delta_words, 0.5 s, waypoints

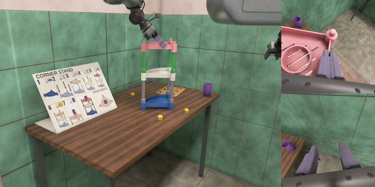R 748 206 1332, 14 62 78, 98 0 -18, 48. L 129 142 1309, 72 70 1, 0 0 -100, 2. Base. Camera 1245, 0 31 95, 100 -1 0

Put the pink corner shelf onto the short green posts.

R right 0 L left 1 down 17 tipaway 0 close 2 B500500500
